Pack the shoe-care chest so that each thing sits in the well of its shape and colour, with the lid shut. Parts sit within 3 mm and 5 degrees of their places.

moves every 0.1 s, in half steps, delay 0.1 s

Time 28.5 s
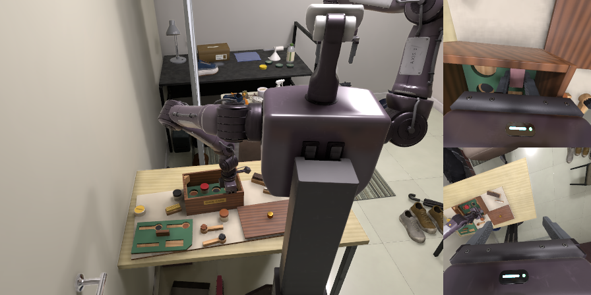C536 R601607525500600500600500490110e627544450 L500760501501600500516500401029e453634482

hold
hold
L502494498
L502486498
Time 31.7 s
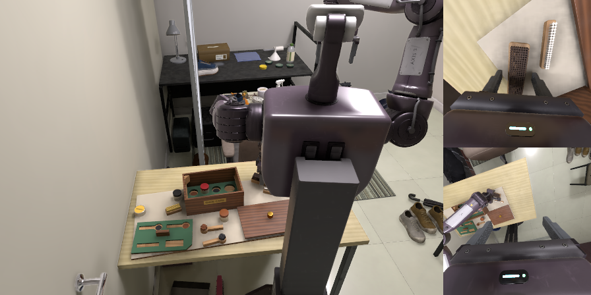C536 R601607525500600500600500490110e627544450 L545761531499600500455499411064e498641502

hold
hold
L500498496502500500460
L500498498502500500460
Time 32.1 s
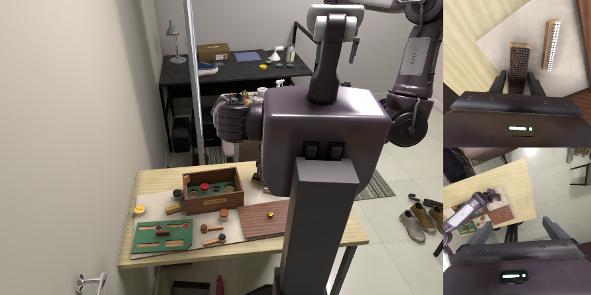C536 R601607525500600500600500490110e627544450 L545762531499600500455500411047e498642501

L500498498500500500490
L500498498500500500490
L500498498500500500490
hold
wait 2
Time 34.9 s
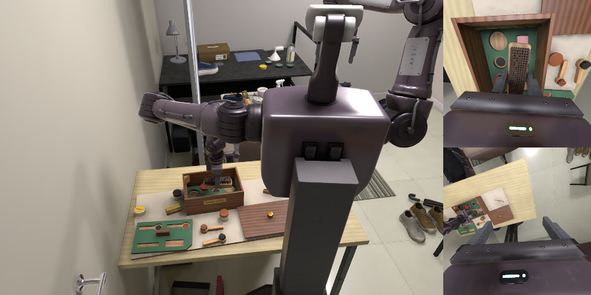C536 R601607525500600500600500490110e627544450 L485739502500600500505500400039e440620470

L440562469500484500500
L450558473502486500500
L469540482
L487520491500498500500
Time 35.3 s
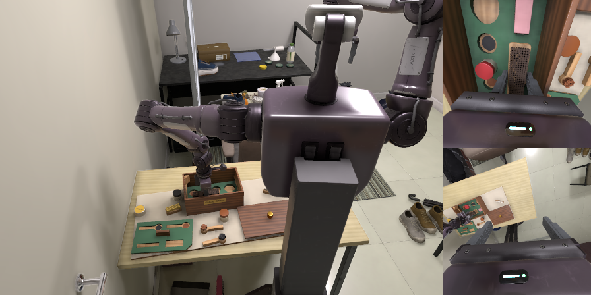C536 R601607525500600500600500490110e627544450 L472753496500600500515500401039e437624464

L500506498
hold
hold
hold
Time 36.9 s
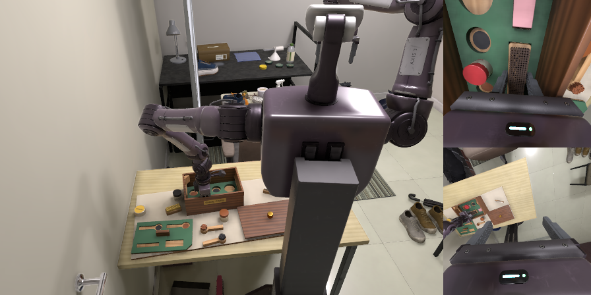C536 R601607525500600500600500490110e627544450 L472760496500600500516500401039e439629466

L502500498500500500510
L502500498500500500508
hold
hold
hold
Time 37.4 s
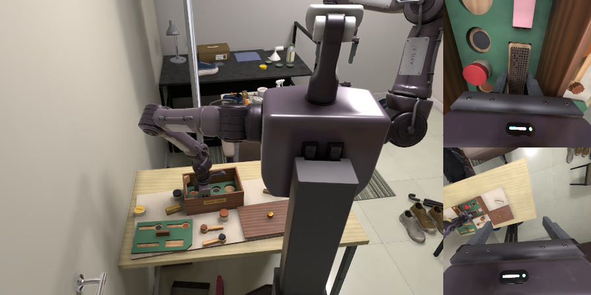C536 R601607525500600500600500490110e627544450 L472760496500600500516500401040e439629466

hold
L500496498
L500490498
L502480498
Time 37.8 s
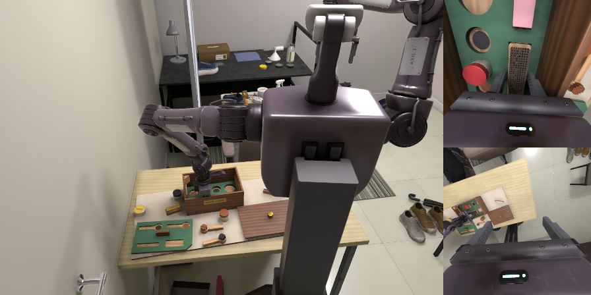C536 R601607525500600500600500490110e627544450 L472760496500600500516500401047e439629466

L502460498
L498438500500500500519
L486424505
L472424507
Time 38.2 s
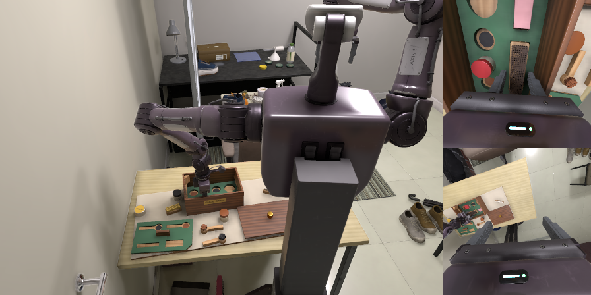C536 R601607525500600500600500490110e627544450 L471751496500600500516500401047e436624462

L451434515
L429446524
L417468528
L413486529
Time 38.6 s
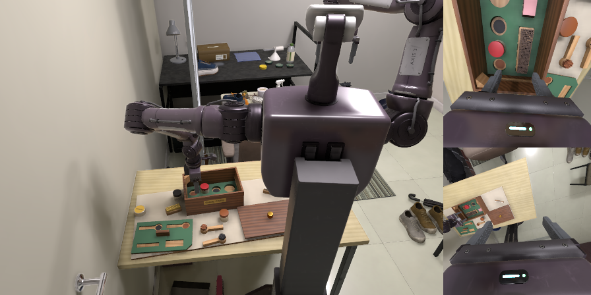C536 R601607524500600500600500490110e627544450 L460737500500600500516500401066e432618451

L415496528
L425504526
L447520517
L470538510
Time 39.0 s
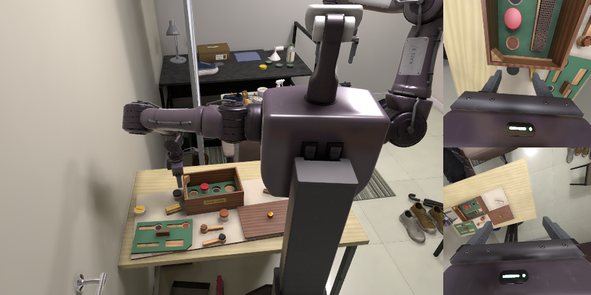C536 R601607525500600500600500490110e627544451 L442736507500600500516500401066e432617451

L488552501
L498554498e516516543
L502538498e514512533
L502518500e507512514
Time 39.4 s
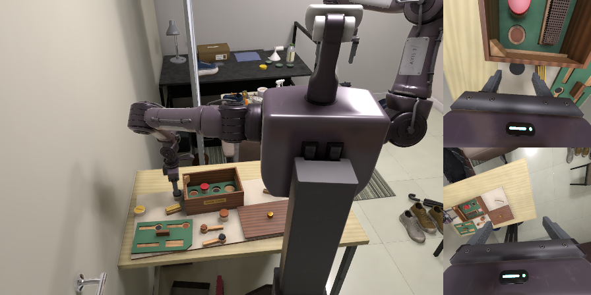C536 R601607525500600500599500490110e628544450 L437747508500600499516500401066e434621458

Le502510504
hold
hold
hold
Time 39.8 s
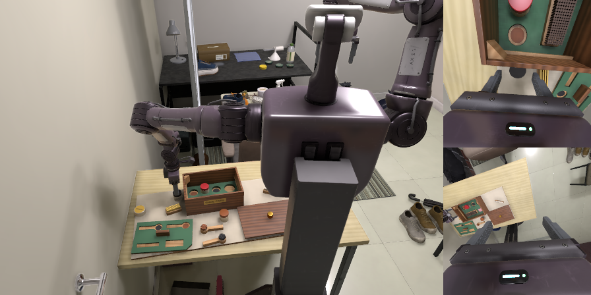C536 R601607525500600500600500490110e627544450 L437750508500600500516500401066e435622459

L502506496
L504516496
L504530496
L502540498500500498483
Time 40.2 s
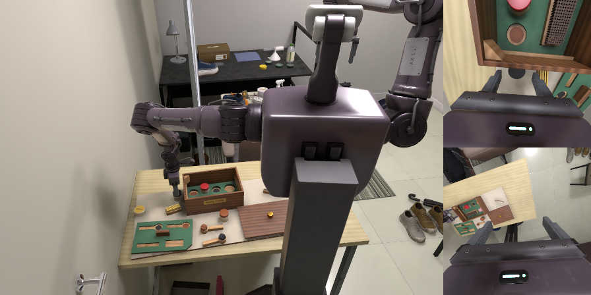C536 R601607525500600500600500490110e627544450 L437752508500600500516500401066e435623460

L500534498
L502520498
L502508498
hold
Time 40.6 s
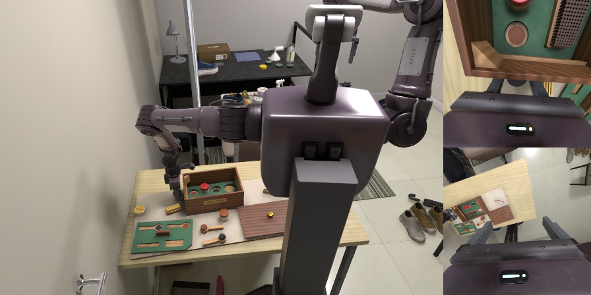C536 R601607525500600500600500490110e627544450 L438759508501600500516499401049e438628464

hold
L502496498502500502460
L502496500500500502460
L502498498500500500490
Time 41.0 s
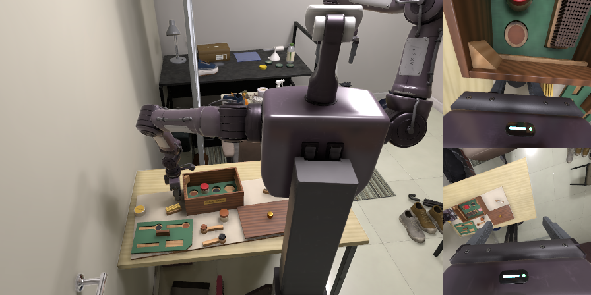C536 R601607525500600500600500490110e627544450 L437759508500600500516500401041e438628464

L502498498500500500490
L502498498500500500490
L502498498
hold
hold
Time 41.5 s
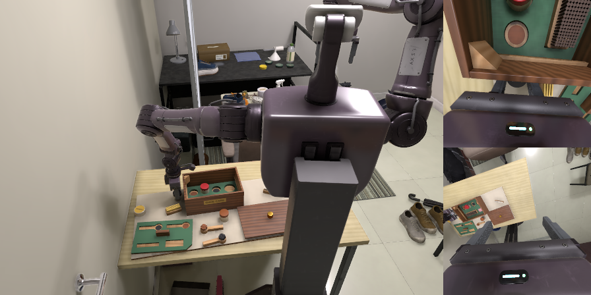C536 R601607525500600500600500490110e627544450 L437759508500600500516500401041e438628464

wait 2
L502488498
L502476498
L502454498
L502432496
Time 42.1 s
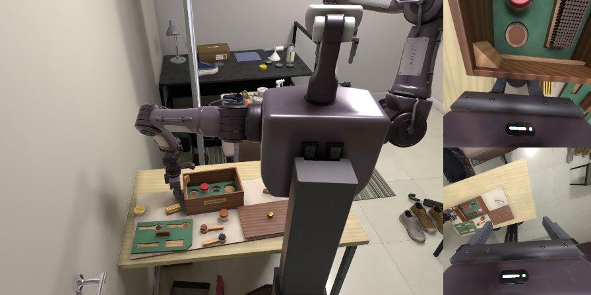C536 R601607525500600500600500490110e627544450 L438757508500600500516500401041e437626463

L500418498
L502416498
L504420498
L508428500
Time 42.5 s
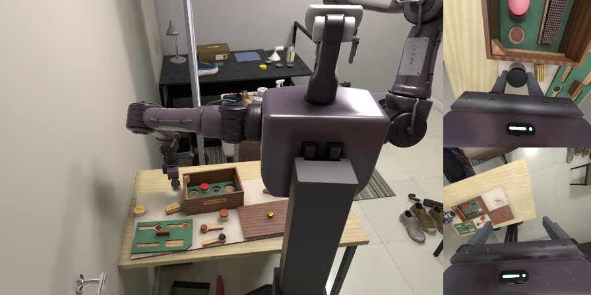C536 R601607525500600500600500490110e627544450 L437741508500600500516500401041e433619453

L526448503
L550470507
L575486514
L593496519e510504546
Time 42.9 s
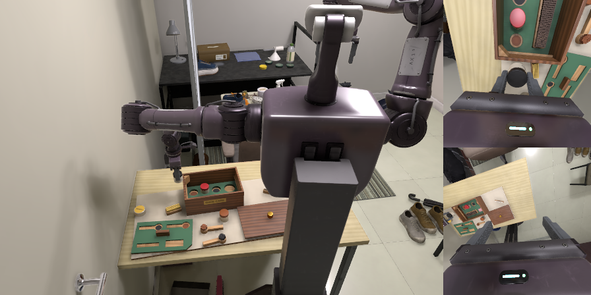C536 R601607525500600500600500490110e627544450 L443729509500600500516500401041e431616449

L599500519e517506555
L599504519e521508561
L597520515
L591536517
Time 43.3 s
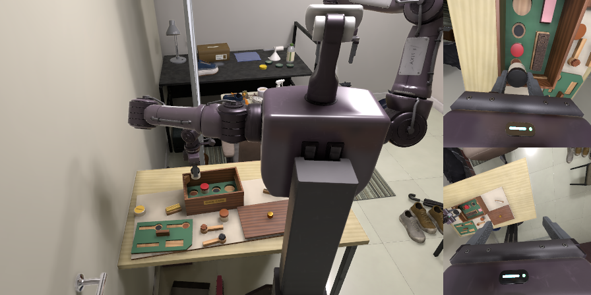C536 R601607525500600500600500490110e627544450 L464730513500600500516500401041e435618460

L579556514
L563568511
L540570506
L520564501
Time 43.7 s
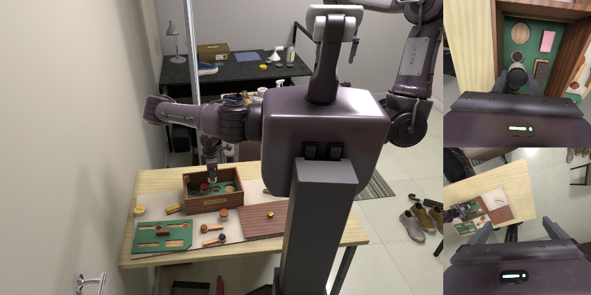C536 R601607525500600500600500490110e627544450 L481741517500600499516500401041e443624474

L508542498
L502518496
hold
hold
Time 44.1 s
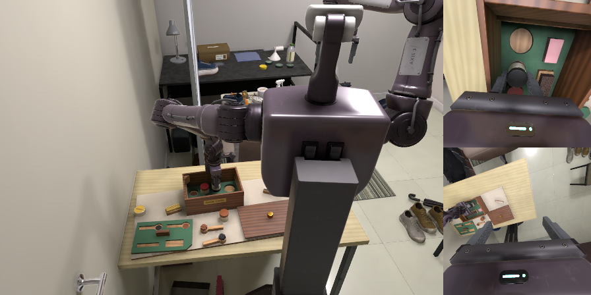C536 R601607525500600500600500490110e627544450 L484752517500600500516500401041e447630478

hold
hold
L502500498
L502504498
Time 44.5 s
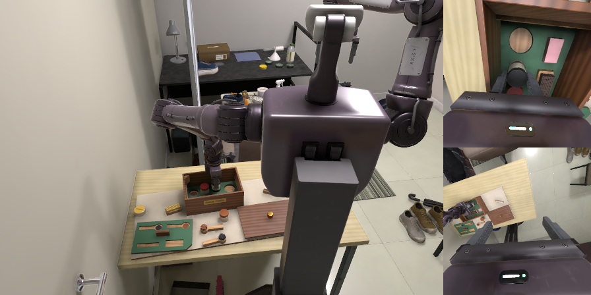C536 R601607525500600500600500490110e627544450 L484752517500600500516500401041e447630478

L502510498
L500514498
L502516498
L504516498
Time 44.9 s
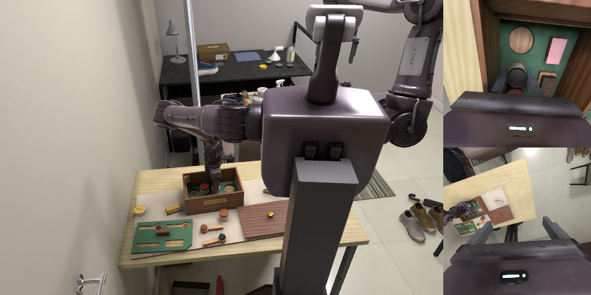C536 R601607525500600500600500490110e627544450 L484755517500600500516500401041e448631478

L502512498
hold
L502500498
hold
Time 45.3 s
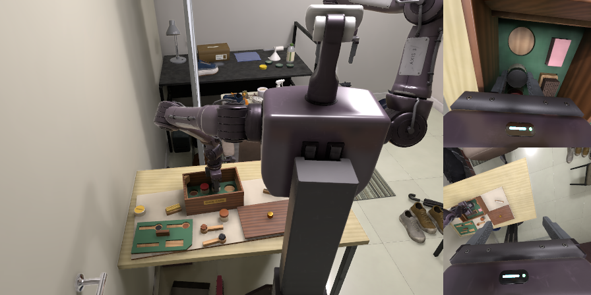C536 R601607525500600500600500490110e627544450 L484757517500600500516500401041e449633479

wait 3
L500498498500500500510
L500498498500500500508
hold
hold
L502498498
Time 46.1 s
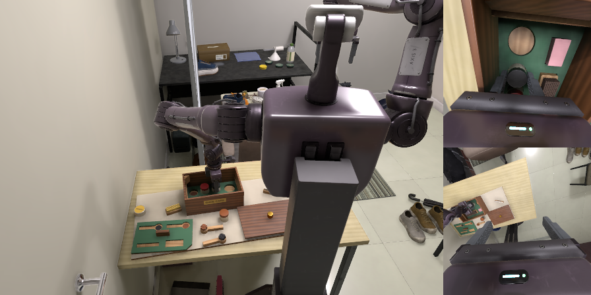C536 R601607525500600500600500490110e627544450 L484757517500600500516500401050e449633479

hold
L502496498
L502488498
L502476498
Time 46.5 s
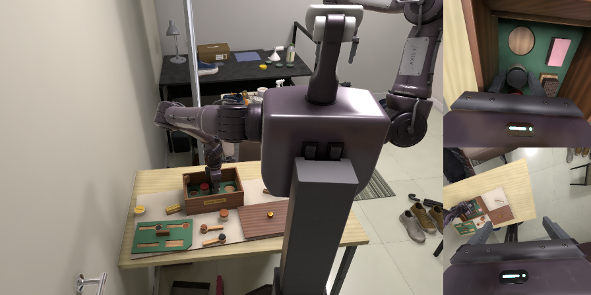C536 R601607525500600500600500490110e627544450 L484757517500600500516500401049e449633479

L504452492500502502500e486472493
L503430484500506502517e477462485
L508418464500518504500e471460474
L513418443500528506500e470466466
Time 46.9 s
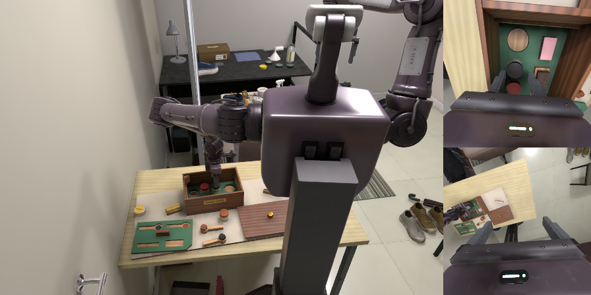C536 R601607525500600500600500490110e627544450 L484745515499600500512500401049e445627476

L515436433500534508500e476474469
L516458431500536508500e487486479
L516480431498536508500e491496486
L516494431500536508500e495502490
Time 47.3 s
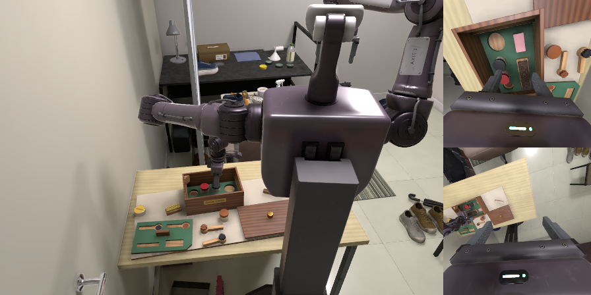C536 R601607524500600500600500490110e627544450 L487733501494600502486501401066e439621469

L516500431500536506500e496500492
L517500433502534506500
L516498431502534506500
L517502433502534506500
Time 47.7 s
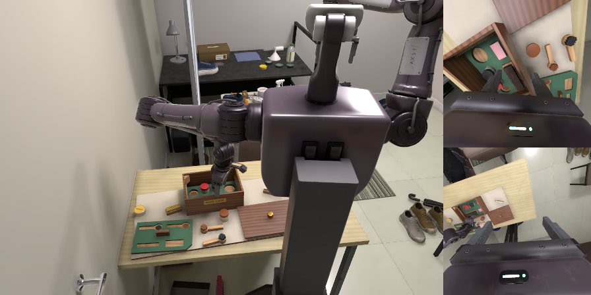C536 R601607525500600500600500490110e627544451 L491733486490599505460501409066e438621466

L513518443502530506500
L512538457502522504500
L507558478502512502500e513536509
L504568492
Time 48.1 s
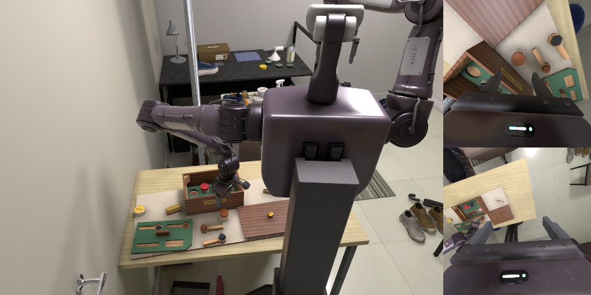C536 R601607524500600500600500490110e627544451 L493739475487599509442500419066e438625466

L502550496
L502526498
L502510498
hold
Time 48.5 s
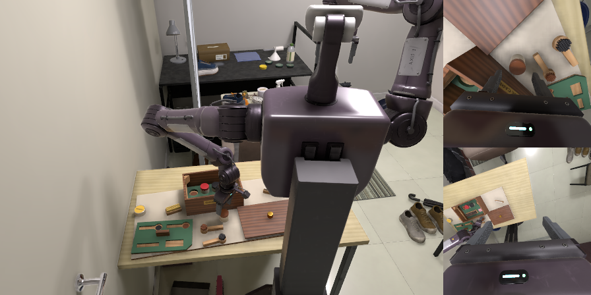C536 R601607525500600500600500490110e627544450 L493749475487599509442500419066e441631468

hold
hold
L502506498
L502518498
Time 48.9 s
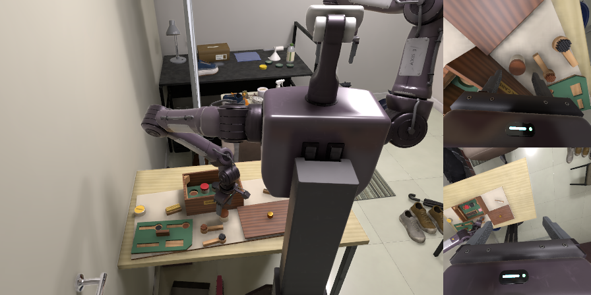C536 R601607525500600500600500490110e627544450 L493749475487599509442500419066e441631468

L502532498
L502542496500502500483
L502536498
L502522498
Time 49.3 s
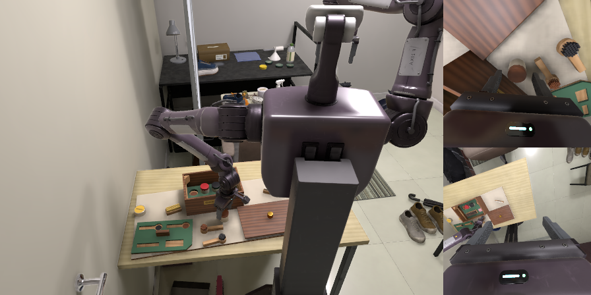C536 R601607525500600500600500490110e627544450 L493757475487599509441500419066e444635470

L502508498
hold
hold
L500498498500500500460
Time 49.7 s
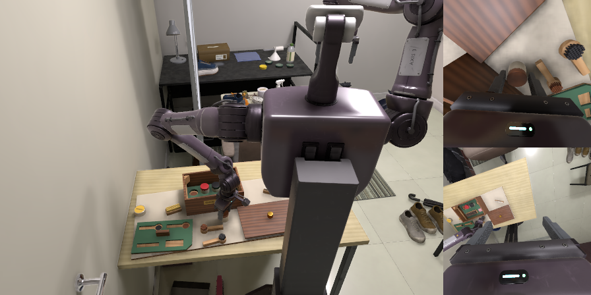C536 R601607525500600500600500490110e627544450 L493759475488599509441500419049e445636471

L500498498500500500460
L502498498500500502490
L502498498500500502490
L502498498500500500490
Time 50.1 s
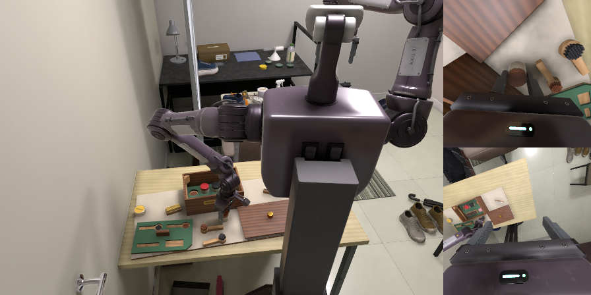C536 R601607525500600500600500490110e627544450 L493759475487599509441500419041e445636471

hold
hold
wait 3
L502490498
L502476498
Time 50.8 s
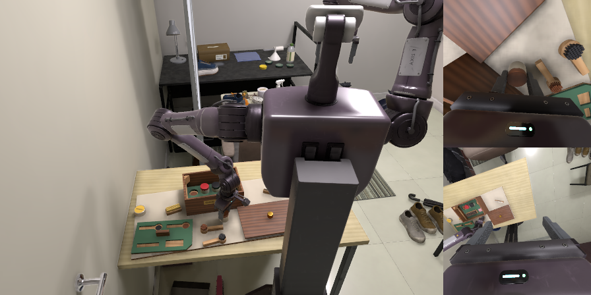C536 R601607525500600500600500490110e627544450 L493759475487599509441500419041e445636471

L502450498
L500428500
L500416498
L498412502500498500500
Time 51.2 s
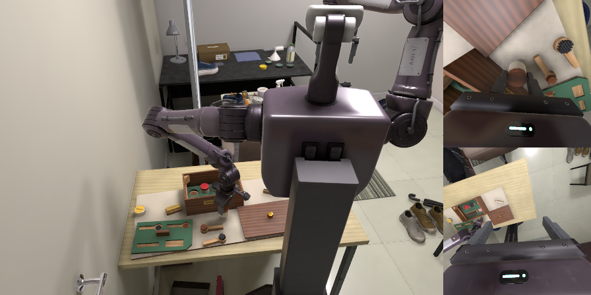C536 R601607525500600500600500490110e627544450 L493749475488599509441500419041e441631468

L483414517500494502500
L466424534500490502500
L447448553500486500500
L433472568500482500500
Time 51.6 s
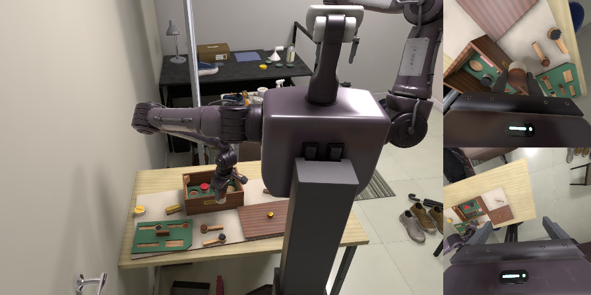C536 R601607525500600500600500490110e627544450 L489730479487599509444500417041e435622459

L428488572500480500500
L428502572500480502500
L430522572500480502500
L435540567502482500500
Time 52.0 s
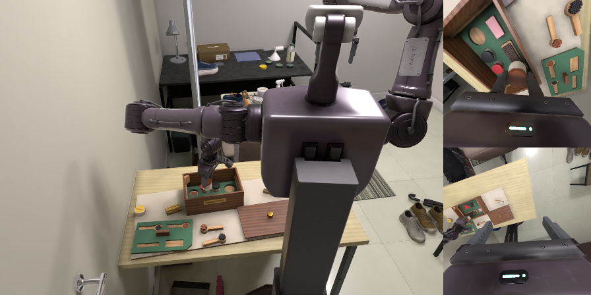C536 R601607525500600500600500490110e627544451 L473727495486599506457500410041e432618453

L441556559502484500500
L447566553502486500500e521518549
L460572540500488500500
L473568527502492502500
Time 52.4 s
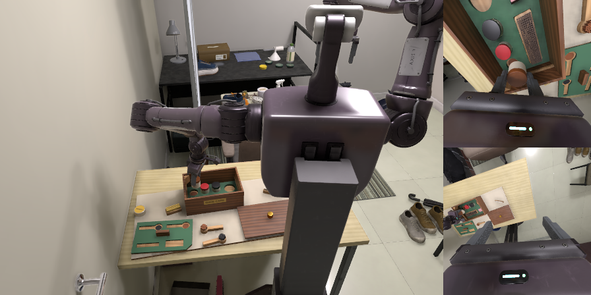C536 R601607525500600500600500490110e627544450 L460740509486599504469500405041e435621461

L489550511
L500524500
L504508496
L502500496
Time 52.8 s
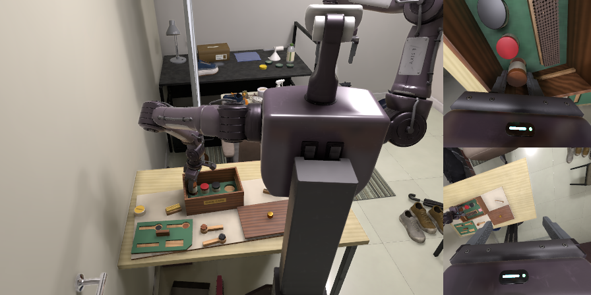C536 R601607525500600500600500490110e627544450 L456751513485599505473500404041e439626467

hold
hold
hold
hold
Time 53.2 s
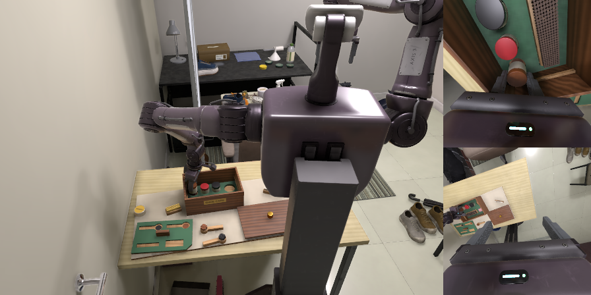C536 R601607525500600500600500490110e627544450 L456752513485599505473500404041e439627467

hold
L504496498
hold
hold
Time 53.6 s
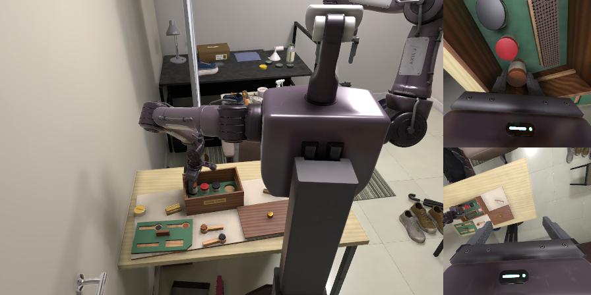C536 R601607525500600500600500490110e627544450 L456751513485599505473500404041e439627467

hold
L502500498498500500500
L504504496
L504510496
L502514496
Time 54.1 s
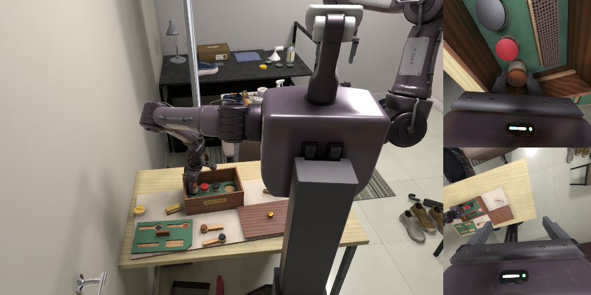C536 R601607525500600500600500490110e627544450 L456752513485599504473500404041e440627468

L500516498
L502516498
L502512498
L502506498
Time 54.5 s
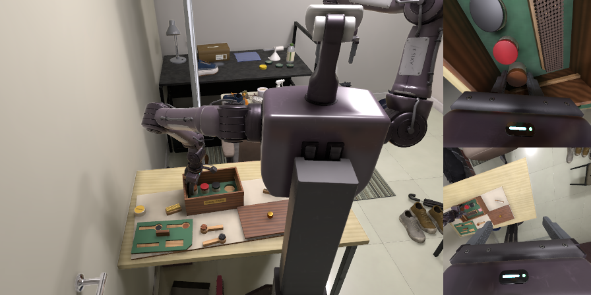C536 R601607525500600500600500490110e627544450 L456756513485599504473499404041e441629469

hold
hold
hold
L502500498500500498510
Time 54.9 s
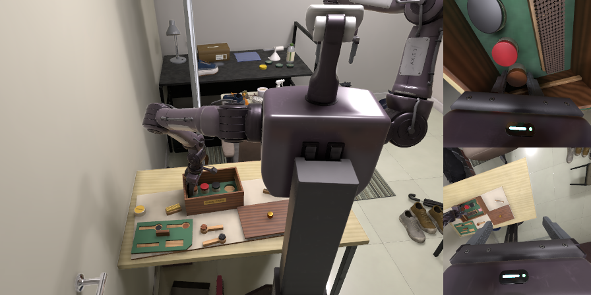C536 R601607525500600500600500490110e627544450 L456757513485599504473500404041e442630470

L502500498500500500508
L502500498500500500500
hold
L500496498
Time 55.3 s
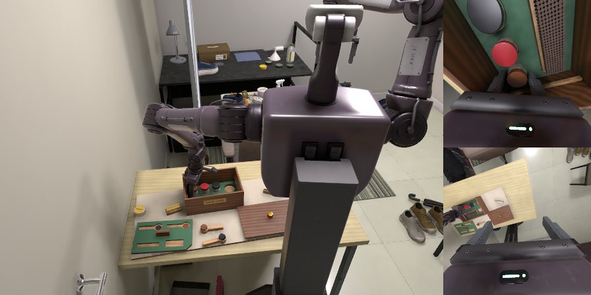C536 R601607525500600500600500490110e627544450 L457757513485599504473500404051e442630470

L500488498
L502474498
L502448498
L502426498
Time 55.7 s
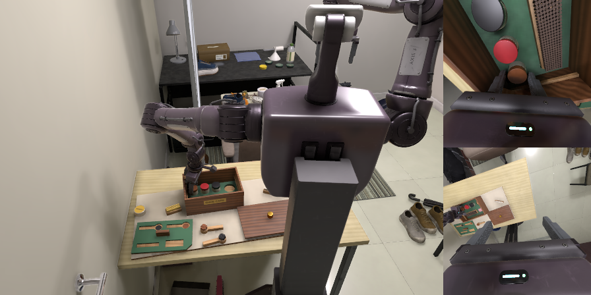C536 R601607525500600500600500490110e627544450 L456753513485599504473500404049e440628468

L500420496
L496424494500500502527
L475446487500498504500
L453472478500496506500
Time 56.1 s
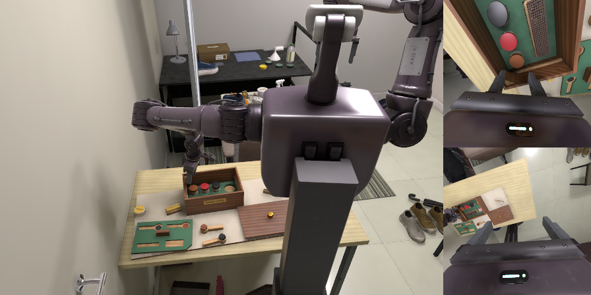C536 R601607525500600500600500490110e627544450 L455737512485599505473500404049e435621461

L426490466503494510500
L408496457503492512500
L401498453503492514500
L402498455505492514500
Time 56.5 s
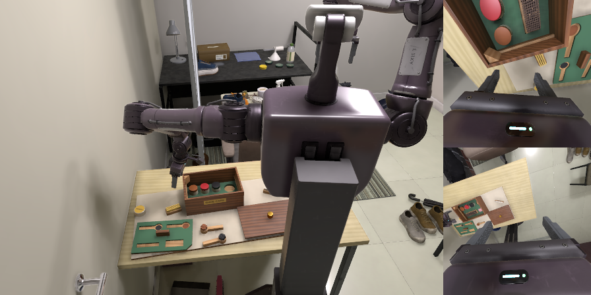C536 R601607525500600500600500490110e627544450 L437735505477597505478500402076e432618450

L399498453503492514500
L402502455503492514500
L406518457503492514500
L410536459503492512500
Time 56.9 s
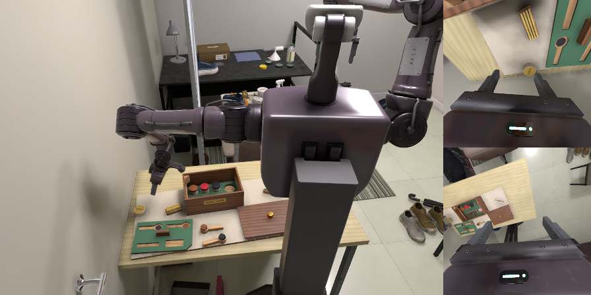C536 R601607525500600500600500490110e627544450 L415736495467594505484500401076e430615441

L418552462503492512500
L428558468501494510500
L453542478500496506500
L479522487502498504500
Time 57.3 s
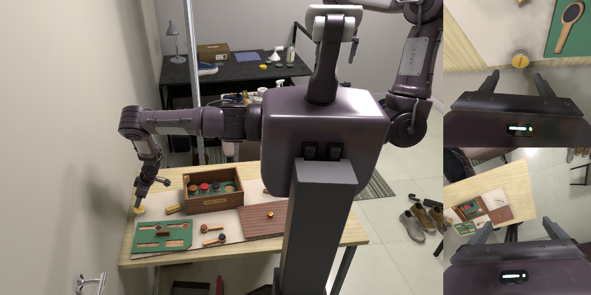C536 R601607525500600500600500490110e627544451 L397747488459591504489499401076e431618445

L496506492
hold
hold
hold
